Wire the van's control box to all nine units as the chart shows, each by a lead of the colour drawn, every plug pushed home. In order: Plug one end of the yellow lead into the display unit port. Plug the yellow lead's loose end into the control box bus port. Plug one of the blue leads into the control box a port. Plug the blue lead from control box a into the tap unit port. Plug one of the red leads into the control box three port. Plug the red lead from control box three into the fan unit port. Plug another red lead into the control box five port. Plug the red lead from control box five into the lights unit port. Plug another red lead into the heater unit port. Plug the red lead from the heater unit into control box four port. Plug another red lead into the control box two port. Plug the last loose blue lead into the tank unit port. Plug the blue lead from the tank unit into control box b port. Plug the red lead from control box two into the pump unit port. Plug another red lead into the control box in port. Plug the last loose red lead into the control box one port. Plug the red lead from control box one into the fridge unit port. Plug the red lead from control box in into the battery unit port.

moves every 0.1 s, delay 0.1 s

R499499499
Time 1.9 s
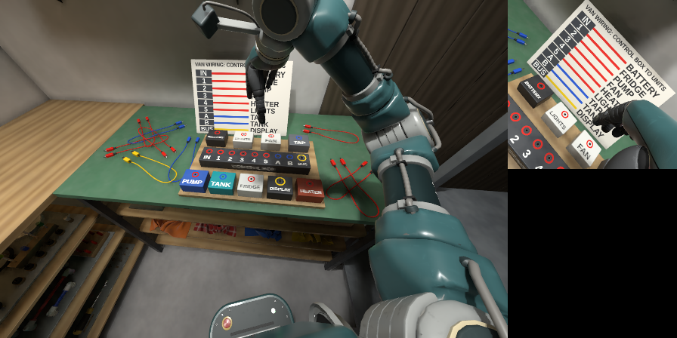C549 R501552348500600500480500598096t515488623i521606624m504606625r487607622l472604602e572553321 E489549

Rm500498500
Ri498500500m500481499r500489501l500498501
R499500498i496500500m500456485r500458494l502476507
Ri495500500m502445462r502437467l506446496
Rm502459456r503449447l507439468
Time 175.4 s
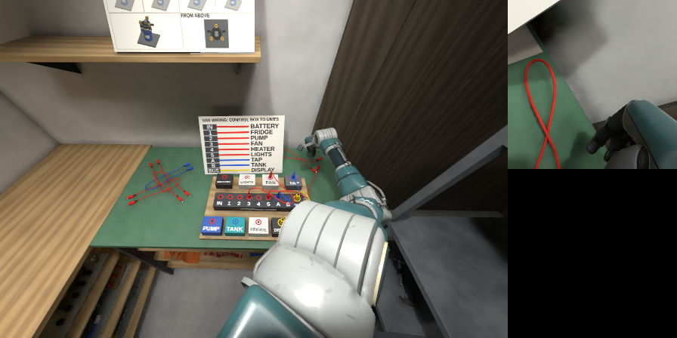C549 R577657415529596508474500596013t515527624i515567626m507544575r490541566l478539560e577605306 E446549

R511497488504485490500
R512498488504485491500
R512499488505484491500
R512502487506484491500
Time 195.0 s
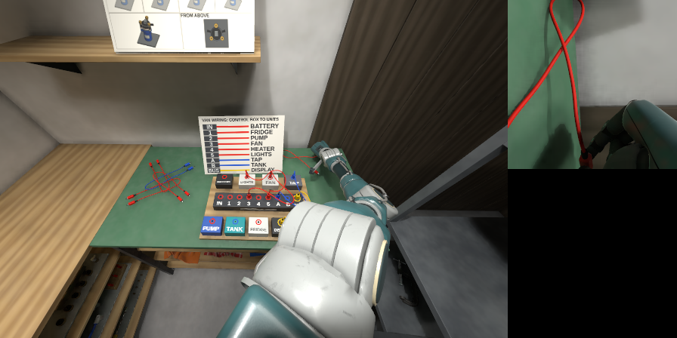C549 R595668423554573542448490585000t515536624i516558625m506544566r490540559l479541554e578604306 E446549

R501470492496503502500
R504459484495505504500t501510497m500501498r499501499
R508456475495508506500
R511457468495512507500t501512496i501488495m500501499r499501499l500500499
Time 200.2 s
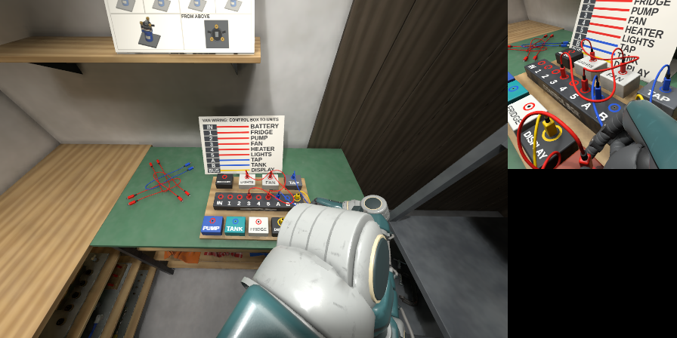C549 R553656323441575470452497588001t514535623i517557624m507545562r490543555l478542551e564624242 E446549

R499503501496500498500
R499503500498500499500
R498504499
R498504500
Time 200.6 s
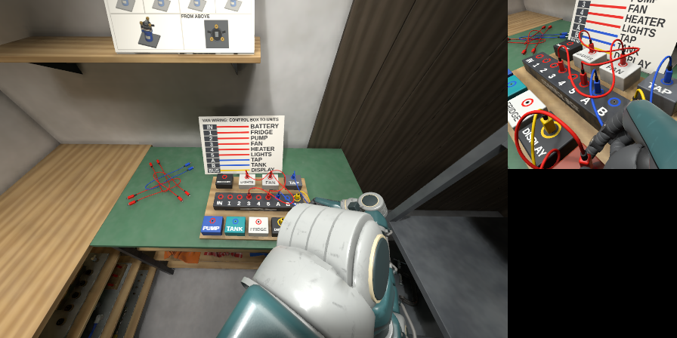C549 R553658323443575466452503588001t514535623i517557624m507545562r490543555l478542551e565623243 E446549

hold
R499501500
hold
hold
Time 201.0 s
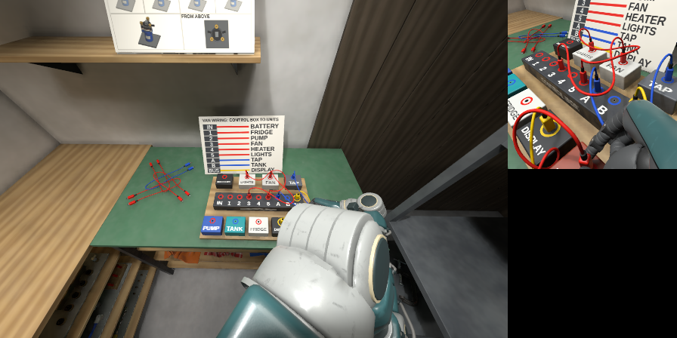C549 R553659323443575466452503588001t514535623i517557624m507545562r490543555l478542551e565624244 E446549

R498501499502500499500
R498502498503500499500
R498503498502500499500t503511497
R499504500t503514496i501488496
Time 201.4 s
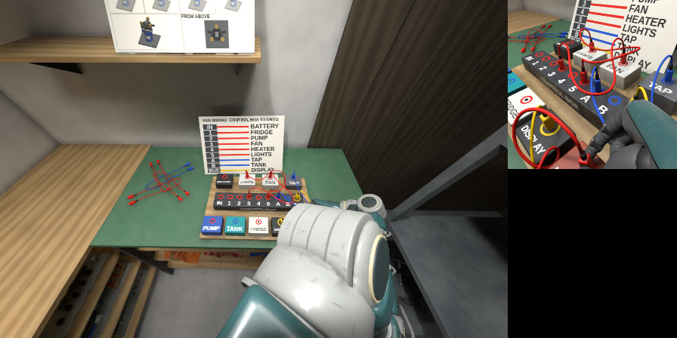C549 R553659323443576468452501588001t515535623i517557624m507545562r490543555l478542551e565624243 E446549

R499504500t502516494i502485494
R499504500t502519493i503483493
R498505499t502521492i504481492
R498506499t502523491i503478491
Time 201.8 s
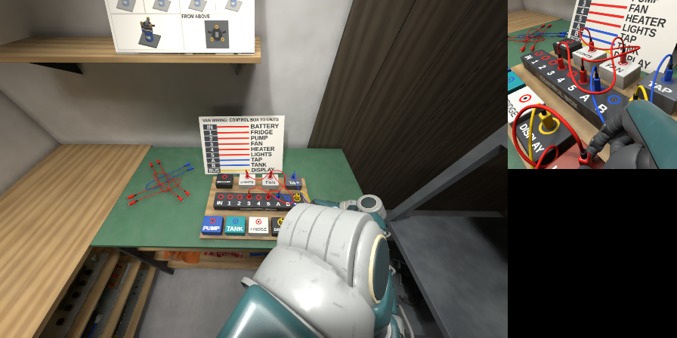C549 R553660323444576468452501588000t516536623i518557624m507545562r490543555l478542551e564624243 E446549

R498506500i501478490
R497506500
R497507499
R498506499
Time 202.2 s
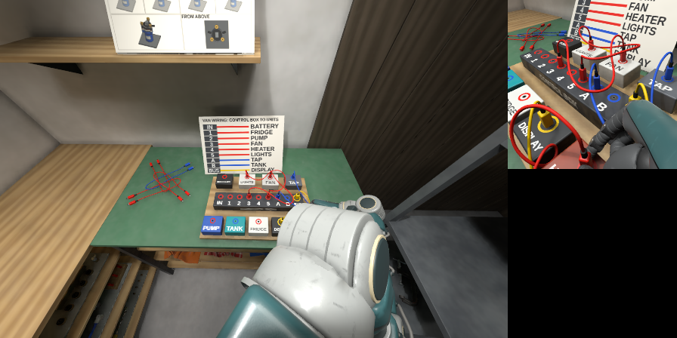C549 R553661323444576468452501588000t515537623i516557625m507545562r490543555l478542551e564624243 E446549

hold
hold
R498502499t502520492i504480492m500500501r500500501l500500501
R498499499t501509497i502491497m500500502r500499502l501499503
Rt500495500i499504500m500499506r500498506l501498507
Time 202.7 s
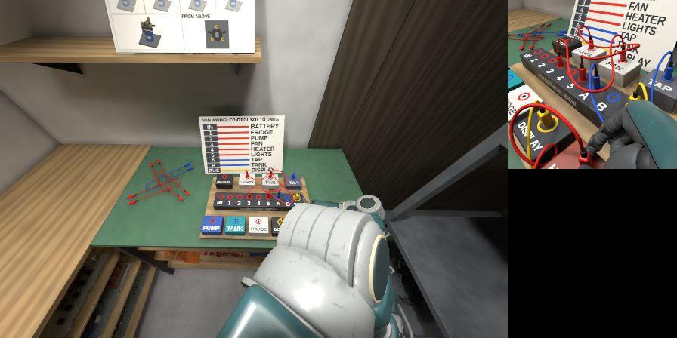C549 R553661323444576468452501588000t516537623i521558625m507545563r490543556l478542551e564624243 E446549

R497497499t499490501i495509500m500497509r500498509l501498505
R502491501t499490501i497509500m500498508l500499503
R507481503501500498500i497507501m500500506l500500502
R510467504504500493500t500498500i498502500r500500502
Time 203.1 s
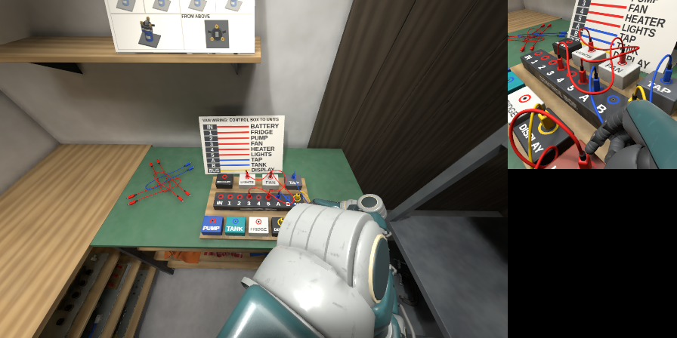C549 R554658323444577468452501588012t515528624i516566625m507542572r490541565l478539557e565624243 E446549

R510455502507499488500e513490496
R510450498509499485500l500500501
R510452495509499484500i500499500
R515456490509499484500
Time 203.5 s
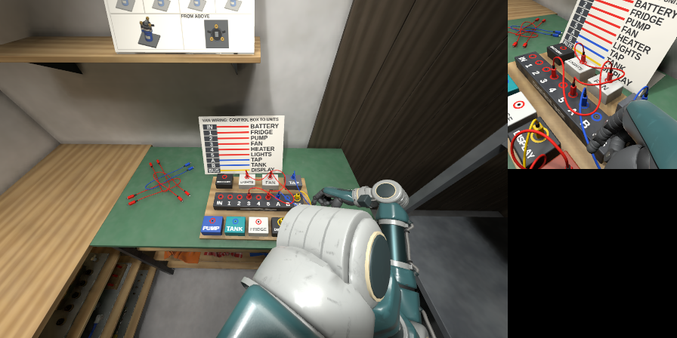C549 R560639324460589477451501587013t515527624i515567625m507543574r490541566l478539559e570619241 E446549

R520461485509499484500l501500501
R527475479509499484500e501488478
R533491474509499484500e483504481
R534508472509499485500e466520488
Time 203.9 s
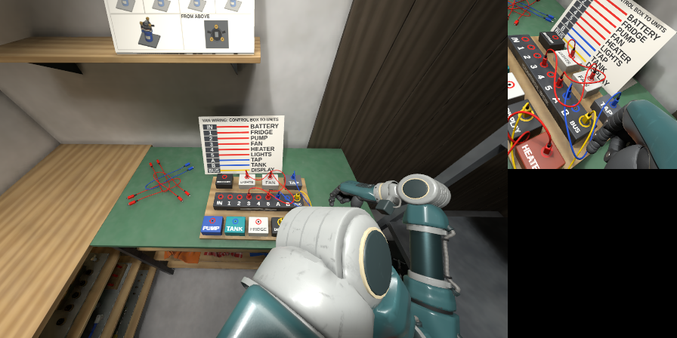C549 R571626317484598490450501587013t515527624i515567625m507543574r490540566l479539559e574612233 E446549

R531519474508499487500e459527495
R523520481505499491500e468522502
R514516488e481515507
R507509494e492508506
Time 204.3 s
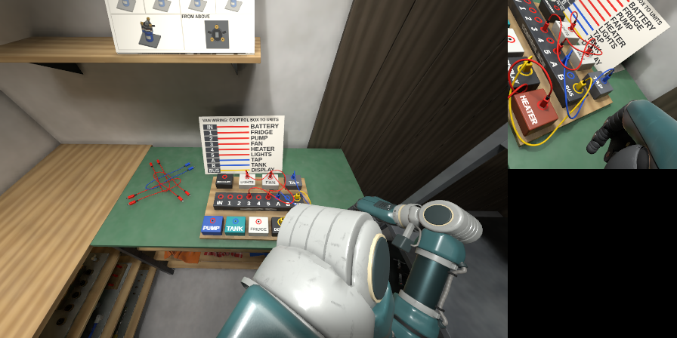C549 R584633308500600500449500586013t515527624i515567625m507543574r490540566l479539560e560621230 E446549

hold
hold
hold
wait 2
B503506496
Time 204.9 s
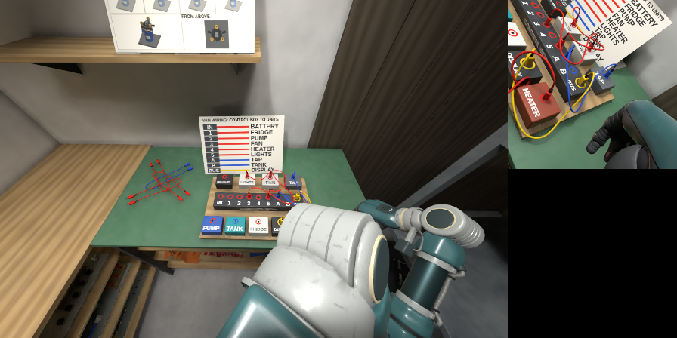C549 R586634307500600500449500586013t515527624i515567625m507543574r490540566l479539560e557623231 E446549

B508515490
B515527483
B521537478
R496499499 B525545473
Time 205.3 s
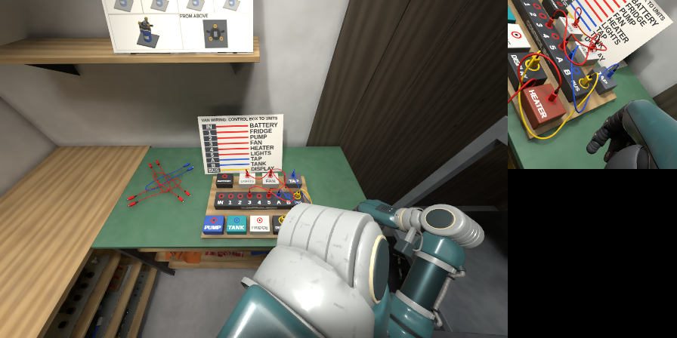C549 R584634307500600500449500586013t515527624i515567625m507543574r490540566l479539560e555623230 E446549

B528550469
B531553466
B532555464
B532554465
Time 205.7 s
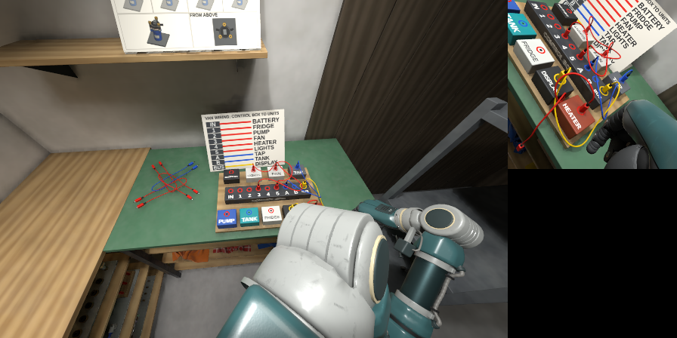C549 R585634307500600500449500586013t515527624i515567625m507543574r490540566l479539560e557623231 E446549

B530551467
B527546470
B522540475
B517531480
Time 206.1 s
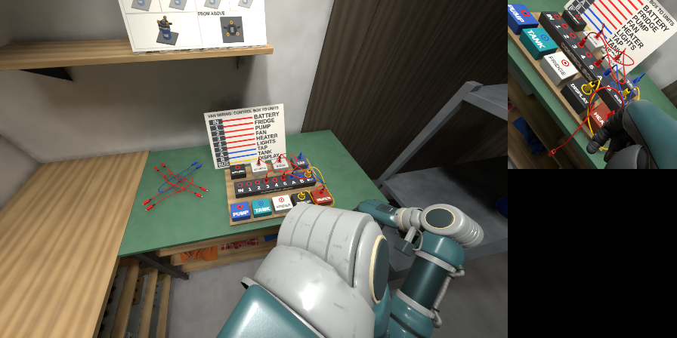C549 R586634308500600500449500586013t515527624i515567625m507543574r490540566l479539560e558623232 E446549

B512521486
B506511493
hold
hold
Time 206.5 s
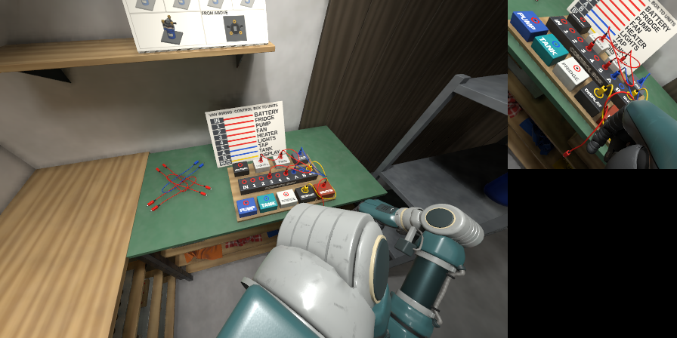C549 R586634308500600500449500586013t515527624i515567625m507543574r490540566l479539560e559623232 E446549

hold
hold
hold
hold
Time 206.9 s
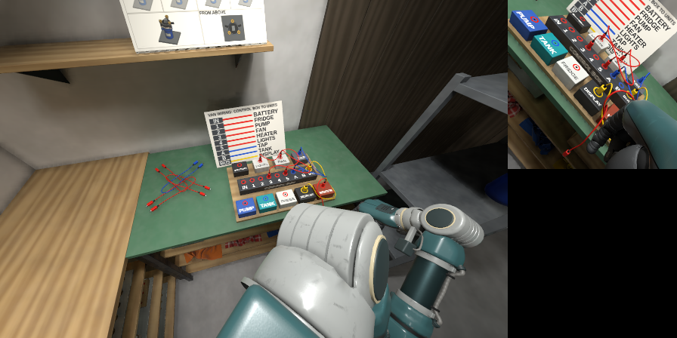C549 R585634307500600500449500586013t515527624i515567625m507543574r490540566l479539560e557623231 E446549

hold
hold
hold
R498504500e501504501
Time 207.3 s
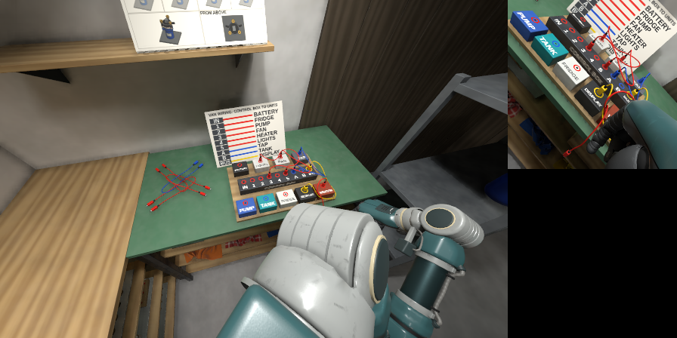C549 R585634307500600500449500586013t515527624i515567625m507543574r490540566l479539560e557623231 E446549

R498510500e501511501
R498517499e501518501
R499522499e500521500
R499527500e498522500
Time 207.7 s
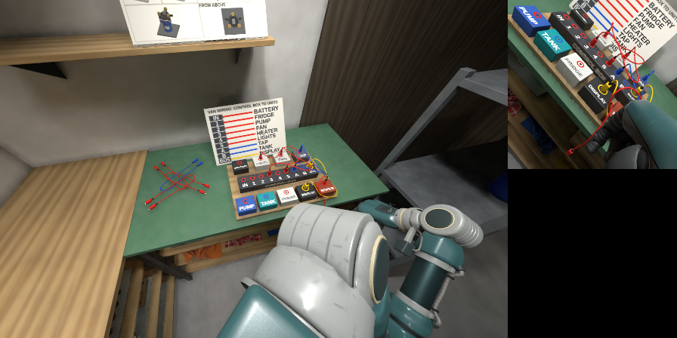C549 R585635307500600500449500586013t515527624i515567625m507543574r490540566l479539560e557622231 E446549

R499524500e499521500
R498520500e501520501
R499519500e501520501
R499519500e501520501
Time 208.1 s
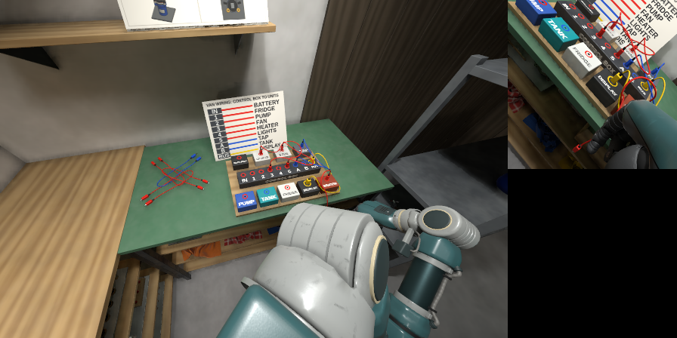C549 R585636307500600500449500586013t515527624i515567625m507543574r490540566l479539560e556622231 E446549

R499519500e501520501
R499518499e501520501
R499518499e501520501
R498519500e501520501
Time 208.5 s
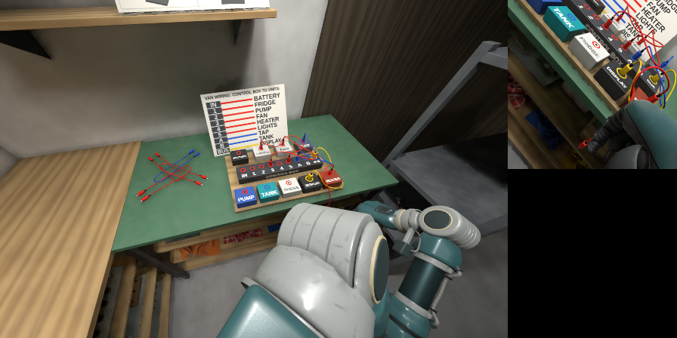C549 R586636307500600500449500586013t515527624i515567625m507543574r490540566l479539560e556622231 E446549

R498519500e501520500
R499516500e503519501
R499510500e504515501
R499504500e503507501
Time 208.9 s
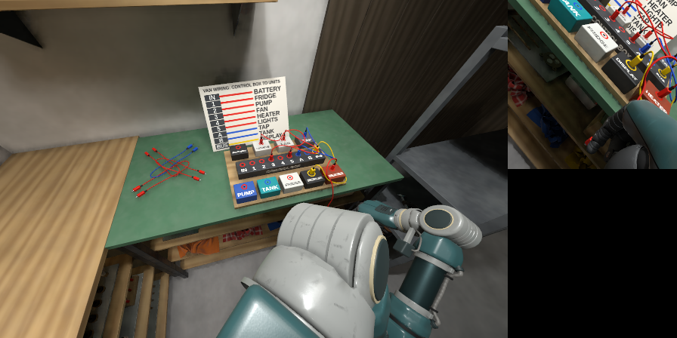C549 R585635307500600500449500586013t515527624i515567625m507543574r490540566l479539560e557622231 E446549

hold
hold
hold
hold
R498488502500498500500e504505514
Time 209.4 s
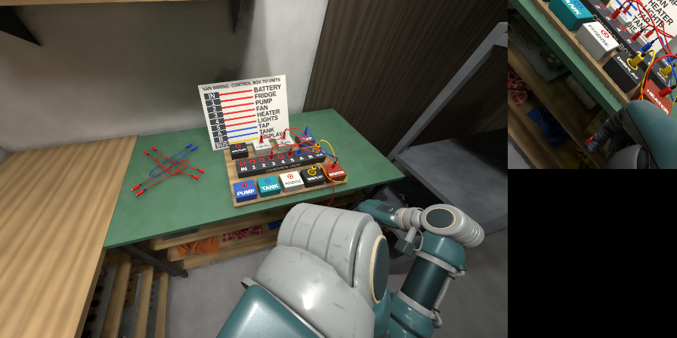C549 R586634307500600500449500586013t515527624i515567625m507543574r490540566l479539560e557623231 E446549

R497476506500495500500e510507527
R495472517500490500500e525498528
R493476527500485500500
R495491532500482500500
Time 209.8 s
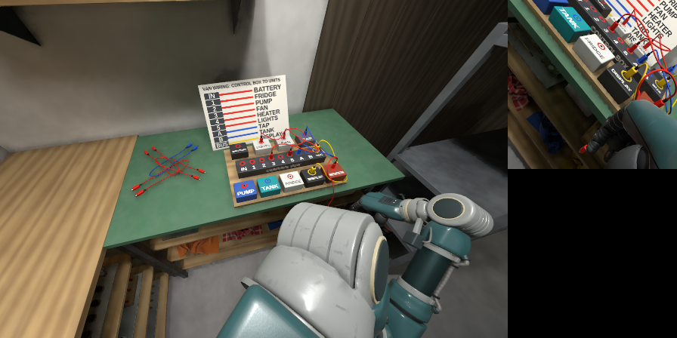C549 R585626311500600500442500582013t515527624i515567625m507543574r490540566l479539560e563624240 E446549

R497508530500482499500
R501522515503484497500
R503528500507485495500
R502529494510487493500
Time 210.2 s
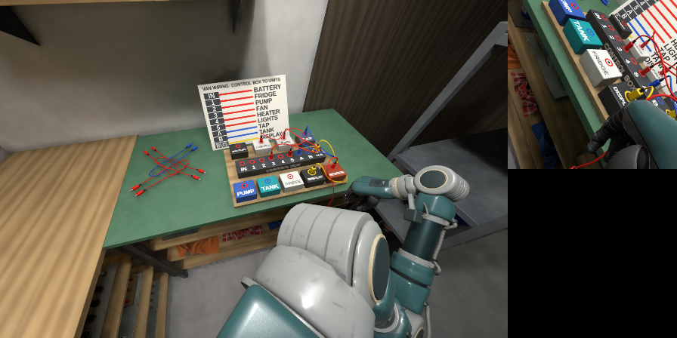C549 R584628322502600501423500564013t515527624i515567625m507543574r490540566l479539560e571621248 E446549

R501527496512489492500
R500526498513490492500e478510489
R499525500513490493500e474514496
R499525501513489493500e472515502
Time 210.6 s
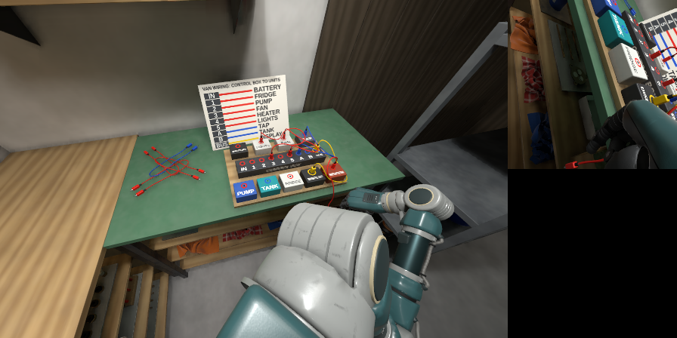C549 R585639321510598517414500551013t515527624i515567625m507543574r490540566l479539560e563624242 E446549

R499526502513489493500e471515505
R498525503514489494500e472514507
R497525505514489495500e475512510
R497524507514490496500e478511513
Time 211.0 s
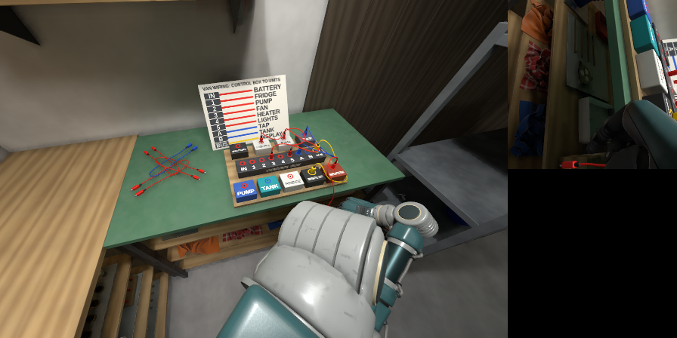C549 R586651323514590541406500534013t515527624i515567625m507543574r490540566l479539560e550631243 E446549

R497523509514490496500e481509515
R497522511514489496500e484508518
R496521513514489497500e487507521
R495522517515490498500e491505518
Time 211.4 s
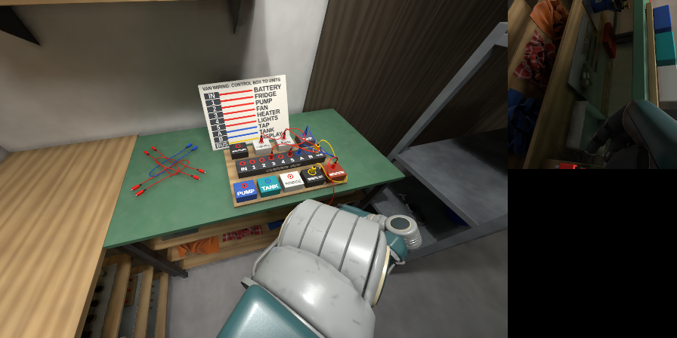C549 R585661328511579561402500518013t515527624i515567625m507543574r490540566l479539560e541635250 E446549

R495522519515492498500e498503512
R495519516510495498500e501501509
R496513513504498499500
R497506507
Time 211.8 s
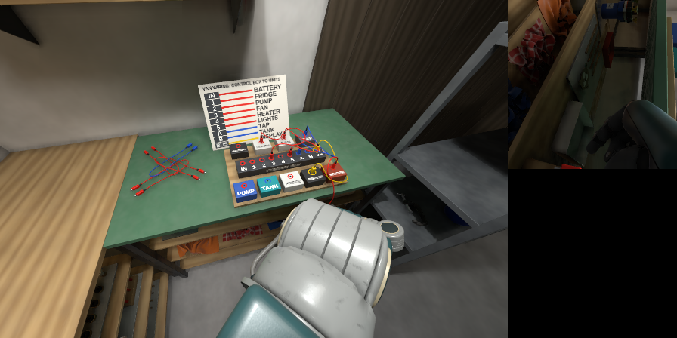C549 R583670336505565576400500506013t515527624i515567625m507543574r490540566l479539560e539637255 E446549

R498502502
hold
hold
R501499500499497498500
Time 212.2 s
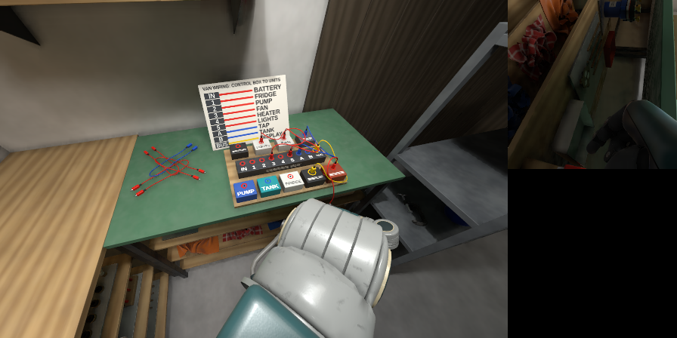C549 R582672338504564577400500506013t515527624i515567625m507543574r490540566l479539560e539637257 E446549

R503498501499493497500
R504499504499492496500
R503502506499493497500
R501505508499496498500
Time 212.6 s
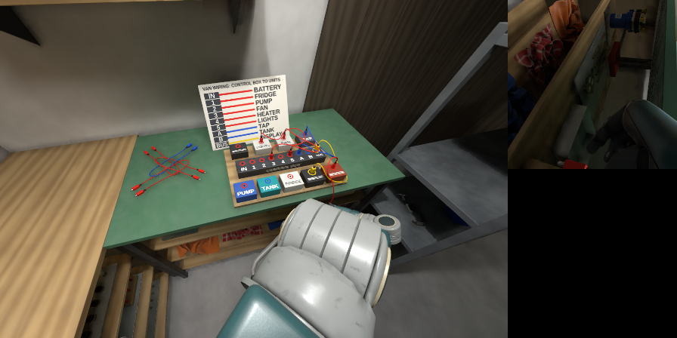C549 R583672339500565576400504497013t515527624i515567625m507543574r490540566l479539560e543636257 E446549

R499506509
R498504506
hold
hold
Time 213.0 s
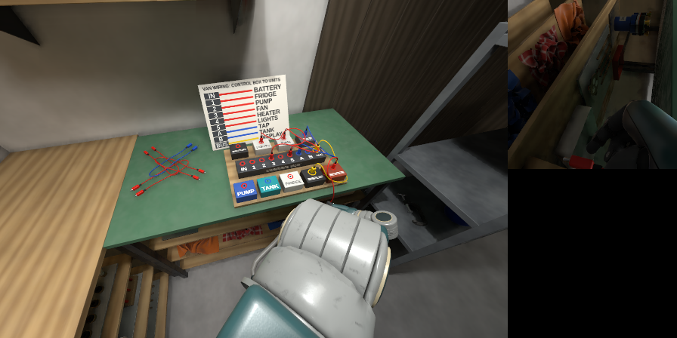C549 R583674342499566575400505494013t515527624i515567625m507543574r490540566l479539560e546635260 E446549

R499500499
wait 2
Rt500504500i500495500
R499499500
Rt500504500i501495500
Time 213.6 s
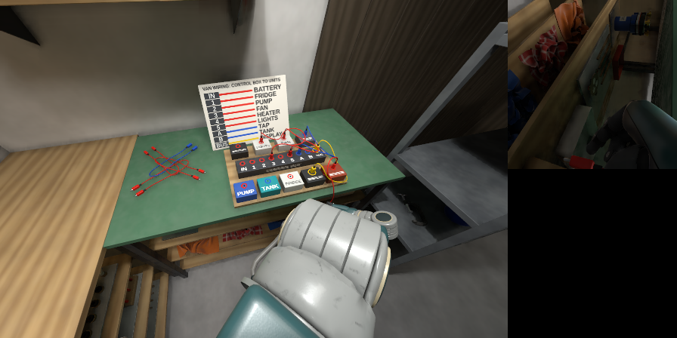C549 R583674342499566575400505495010t515529624i515565626m507543574r490540566l479539560e546635260 E446549

Rt500504500i501495500
Ri501495500
Rt500504500i500495500
Rt499504500i500495500
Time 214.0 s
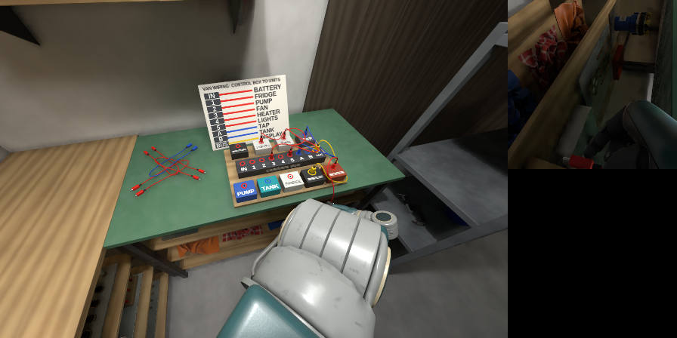C549 R583674342499566575400505495003t515533624i516559626m507543574r490540566l479539560e546635260 E446549

R499499500t500504499i500495498
R499494499t502514495i503485494m500500498r500500498l500500498
R499487499t503524490i505476488m500500497r500500497
R499481499t503527488i505474487m500500497l500500497
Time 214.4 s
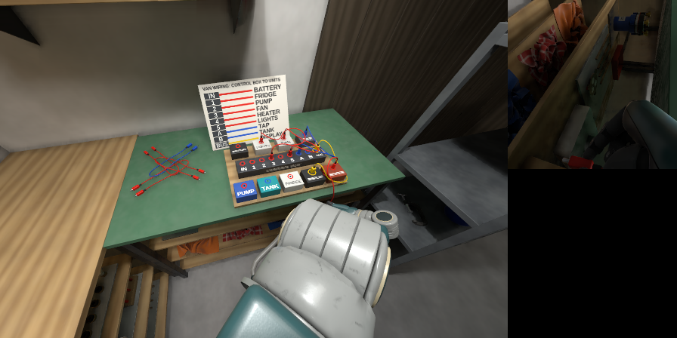C549 R583672341499566575400505495000t515534624i516556625m507543573r490540565l479539559e546635260 E446549

R499479500i505474487m500500497r500500497
R499486500m500500497r500500497l501501498
R499494500m500500497r500500497l501501498
R499499500m500500497r500500497l501501498
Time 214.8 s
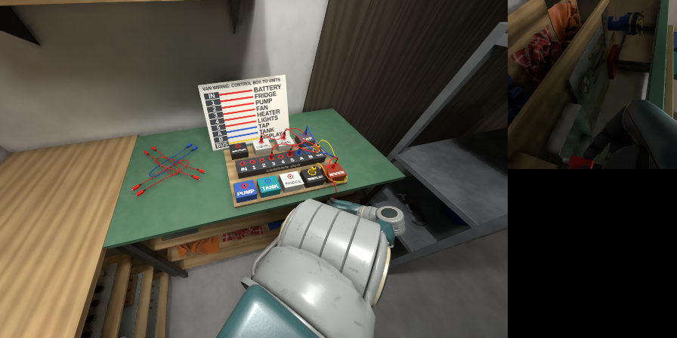C549 R583666342499566575400505495000t515536624i516556625m507543569r490540562l479540556e546635259 E446549

hold
Rm500500497r500500497l500500498
hold
R500496494t503525490m500500497l500500498e504499494
R503489484i505475488m500501498r499501498l500501498e509495481
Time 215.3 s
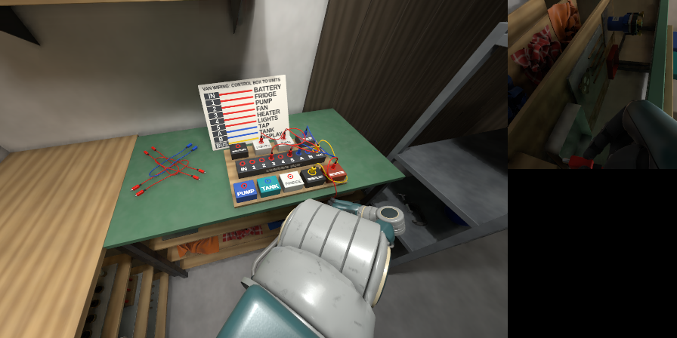C549 R583665341499566575400505495000t515536624i516556625m507544565r491540558l479541553e546635259 E446549

R504477476e514491472
R504464473500499501500e516489472
R502454477500497501500t503524490m500501499r500502499e517489479
R500448485500497501500e522487484
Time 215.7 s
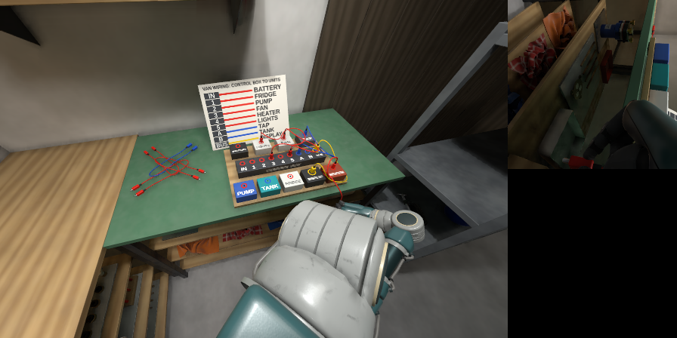C549 R585653332498566575400505494000t515535624i516556625m507545564r490541556l478542551e551632248 E446549

R497446493500497501500e530480482
R495445498501497501500e537474481
R493445503501496502500i505476489e534477492
R492446508501497502500
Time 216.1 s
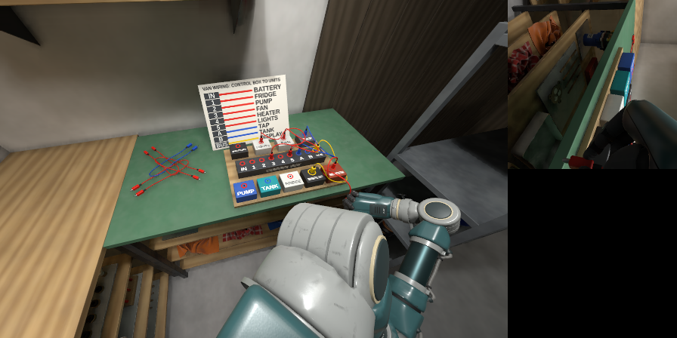C549 R584630329494566575401504489000t515535624i516556625m507545563r490543556l479542551e563623240 E446549

R490447514501497502500
R487450520501497501500
R483454525501497501500
R480458530501497502500
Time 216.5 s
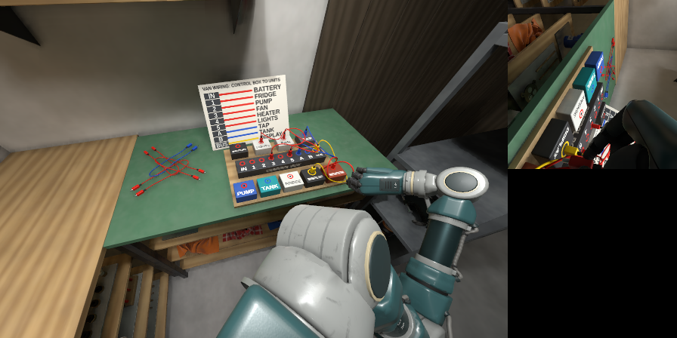C549 R580607336489565575401502485000t515536624i516556625m507545563r490543556l479542551e575617245 E446549

R476463533500497502500
R471469536501497501500
R466478537501497501500
R462486536501497501500
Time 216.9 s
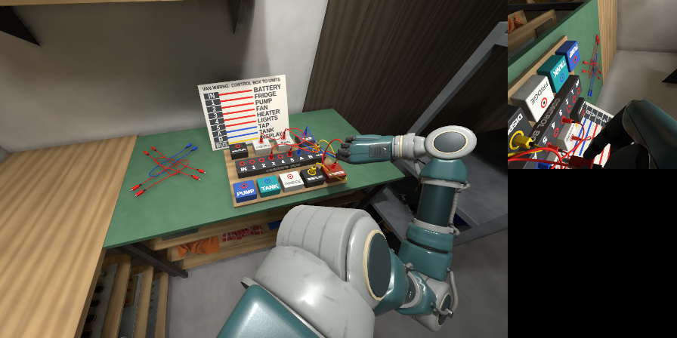C549 R568593351484565575402499480000t515536624i516556625m507545563r490543556l479542551e585611261 E446549

R458495534501497501500
R456504531501497502500
R455513528501497502500
R456521524501497501500
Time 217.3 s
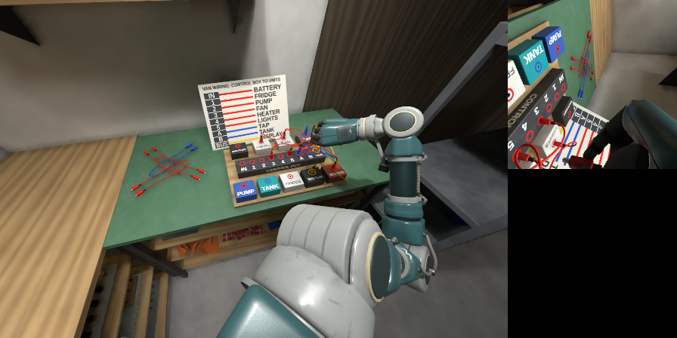C549 R550592365479564574403497475000t515536624i516556625m507545563r490543556l479542551e586610275 E446549

R460530520501497501500
R466539517501497501500
R474545517501498501500
R481547520501498501500
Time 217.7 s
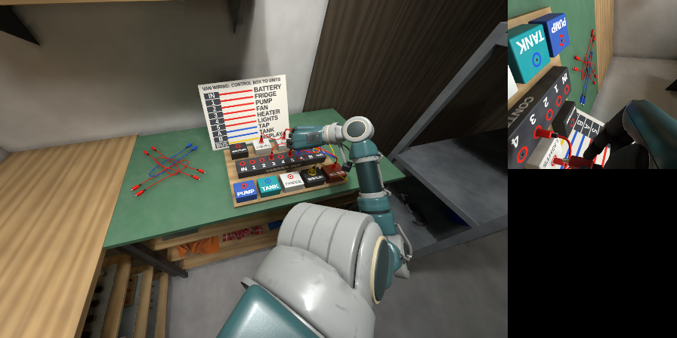C549 R534606374475564573404496471000t515536624i516556625m507545563r490543556l479542551e580614281 E446549

R488541519
R493528515
R496515509
hold
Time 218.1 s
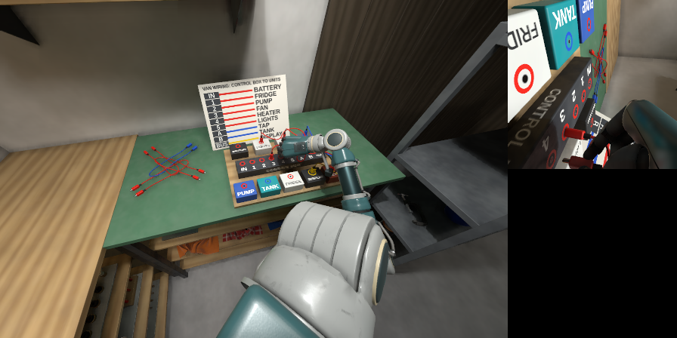C549 R530621382474563573405495470000t515536624i516556625m507545563r490543556l479542551e575619282 E446549

hold
hold
hold
R500500500
hold
